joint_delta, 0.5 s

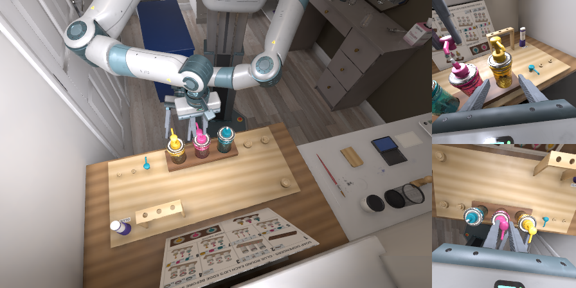R joints 66 32 -75 105 70 -96 55, 573 -133 1061, 0 1 -100, 25 -97 -1, 24. L joints 55 -14 -116 85 1 -94 -68, 524 -224 945, 84 -9 -53, -11 -99 -1, 82. Torso joints 928. Base. Camera 961 -114 1656, -49 6 -87, 2 100 5

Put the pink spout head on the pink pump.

R493497497522495497521476
